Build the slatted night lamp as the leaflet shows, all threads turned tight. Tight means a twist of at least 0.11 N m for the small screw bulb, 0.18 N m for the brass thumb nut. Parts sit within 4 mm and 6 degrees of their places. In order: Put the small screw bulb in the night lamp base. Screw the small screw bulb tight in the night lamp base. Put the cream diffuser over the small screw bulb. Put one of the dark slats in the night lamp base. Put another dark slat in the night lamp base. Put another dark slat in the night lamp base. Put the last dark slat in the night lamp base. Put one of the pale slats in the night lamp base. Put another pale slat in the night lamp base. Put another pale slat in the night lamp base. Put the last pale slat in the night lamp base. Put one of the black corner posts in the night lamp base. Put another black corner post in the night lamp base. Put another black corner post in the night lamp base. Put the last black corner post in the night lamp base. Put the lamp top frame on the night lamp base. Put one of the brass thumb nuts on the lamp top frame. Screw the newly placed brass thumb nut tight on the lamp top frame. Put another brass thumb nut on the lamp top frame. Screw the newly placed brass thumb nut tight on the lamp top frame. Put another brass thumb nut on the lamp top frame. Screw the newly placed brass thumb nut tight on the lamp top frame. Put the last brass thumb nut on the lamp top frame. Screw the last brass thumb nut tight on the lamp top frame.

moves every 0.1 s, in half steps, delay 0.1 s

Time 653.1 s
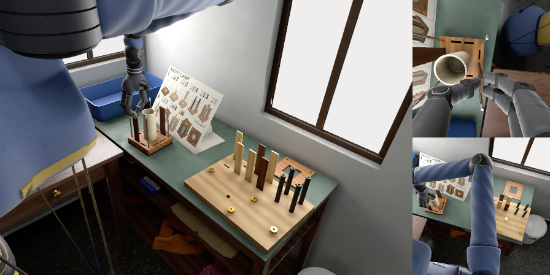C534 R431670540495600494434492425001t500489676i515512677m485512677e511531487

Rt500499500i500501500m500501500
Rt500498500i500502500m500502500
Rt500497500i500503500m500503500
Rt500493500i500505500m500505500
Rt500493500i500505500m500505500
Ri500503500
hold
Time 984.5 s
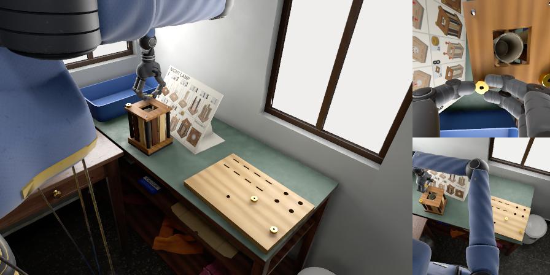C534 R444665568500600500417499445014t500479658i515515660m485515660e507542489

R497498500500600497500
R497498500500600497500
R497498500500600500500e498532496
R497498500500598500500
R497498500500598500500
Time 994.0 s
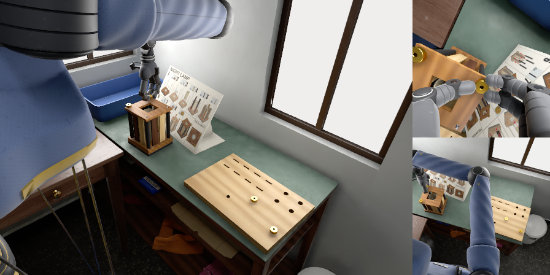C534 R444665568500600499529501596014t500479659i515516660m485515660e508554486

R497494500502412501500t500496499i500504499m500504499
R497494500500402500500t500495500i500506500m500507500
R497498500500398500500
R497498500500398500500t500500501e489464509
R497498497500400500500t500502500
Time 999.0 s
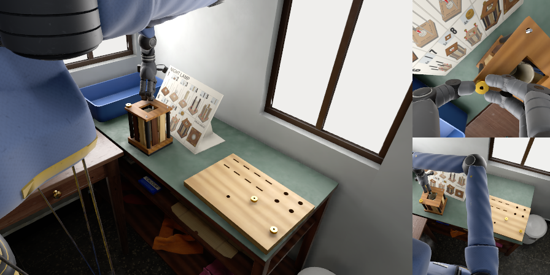C534 R444665568500600500479500402015t500479658i515516660m485517660e505534490

R496498499500602500500
R496498499500604500500e502544494
R496498499498602499500
R494498500500600497500
R494498500501600498500
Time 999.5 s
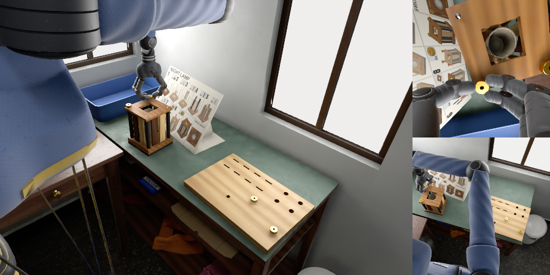C534 R444665568500600499407499463015t500479658i515516660m485517660e507545488

R496498502500598500500
R496498502498598499500e493534496
R496498502498600499500
R496498502501598498500
R497498503501596498500e495526496
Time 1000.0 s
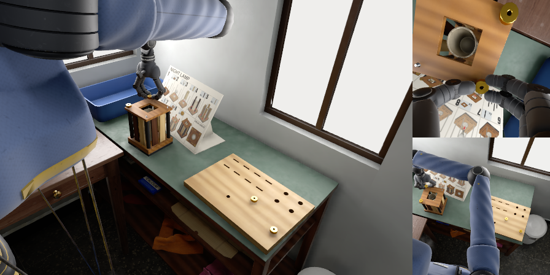C534 R444666568500600499416500553015t500479658i515516660m485516660e508556486

R497498503500598500500
R497498503498598499500
R497498503498594499500e489516501
R497498503500590500500e496490505
R499498502501580498500e499464510
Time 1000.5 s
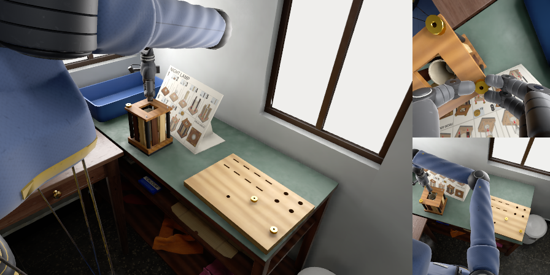C534 R444666568500600499491501600015t500478658i515516660m485516660e507562484

R499496502501556498500e498462511
R499496502500524500500
hold
hold
R499494502500498500500t500503499i500499499m500498499e495488506
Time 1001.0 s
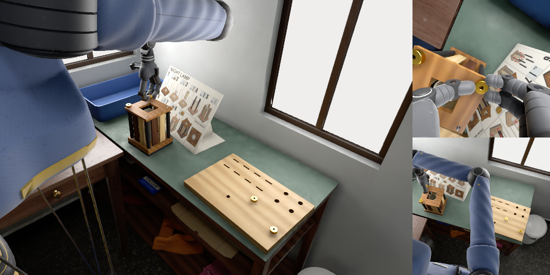C534 R444666568500600499533501594015t500478658i515516660m485516660e508557486

R497492500500490500500t500501500m500499500e496476507
R497492500500466500500t500499500i500501500m500501500e496474507
R497494500500440500500t500498500i500502500m500502500e498472506
R497496500500418500500t500497500i500504500m500504500
R497496500500406500500t500496500i500505500m500505500
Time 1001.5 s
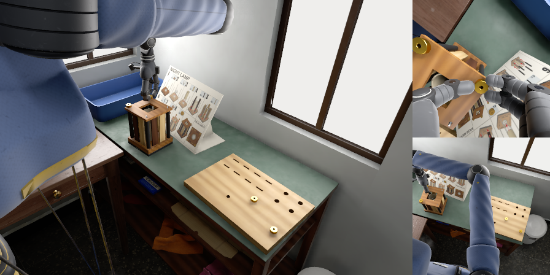C534 R444665568500600499509501600018t500477659i515517660m485517660e508551487

R496498499502402501500t500499500i500505500m500505500
R497498497502402501500i500504500e495462509
R498496499500402500500
R497496500500398500500
R496498499499396502500e484460510
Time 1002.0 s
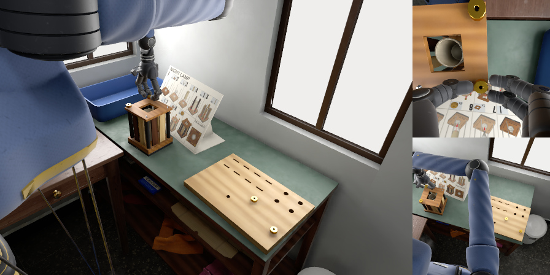C534 R443665568500600500420501560026t500475659i515523660m485523660e506539490

R498496499499398502500
R498496499500398500500
R497498497502396501500e482458511
R497496500502398501500
R498496499500398500500
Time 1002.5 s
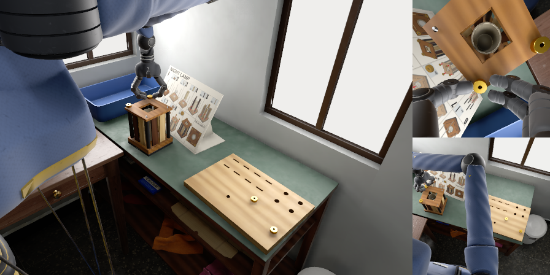C534 R444665568500600499403500476026t500475659i515523660m485523660e502529492

R497498497500398500500
R497498497500394500500e470454511
R498498499500392500500
R497496500500392503500e462450510
R497496497500392503500
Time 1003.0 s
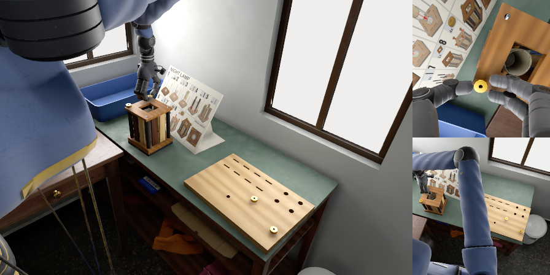C534 R444665568501600499468500405026t500475659i515523660m485523660e495516495

R498496496502392501500
R500498497500392500500
R498498499500392500500
R498498499502394501500e448464508
R498498499500398503500
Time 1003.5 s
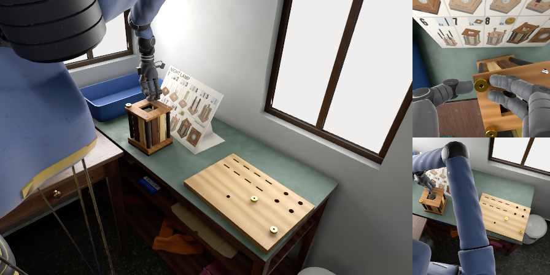C534 R444665568501600499564499423026t500475659i515523660m485523660e483503497

R498496499502404501500
R498496499502408501500e479492503
R498496499500406500500e499506502
R501498498500412500500e510514501
R500498497500424503500e521520500
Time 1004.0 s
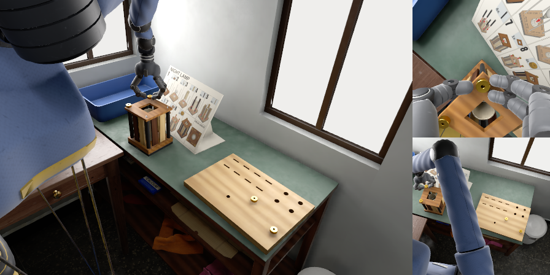C534 R443665568501600499599499514026t500475659i515523660m485523660e474496498

R498498499499448502500e523520498
R498498499500478500500
R497498497
hold
Rt500502500i500499500m500499500
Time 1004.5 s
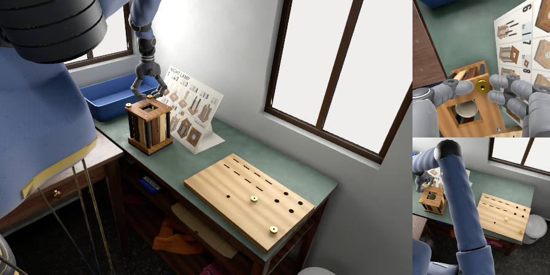C534 R444665568500600499590500544026t500475659i515523660m485523660e477498497

R498498499t500507500i500495500m500495500
R502500501t500506500e511522502
Ri500495500m500495500e518524500
R501500498500502500500t500498500i500495500m500495500e520520498
R501500498i500495500m500500499e518524500
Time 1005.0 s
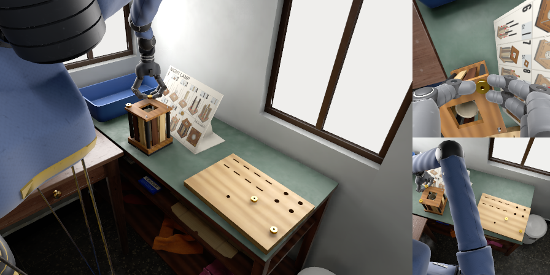C534 R443665568500600499590500544017t500479659i515519660m485519660e479500497

R500500500500504500500t500501499i500500499m500499499e518526500
R498500499501522498500t500504498i500500499m500499499e523528498
R498498499501552498500t500505497i500500499m500497499
R498498499500580500500t500505498i500499499
R498498499498600499500t500505498i500498499m500497499
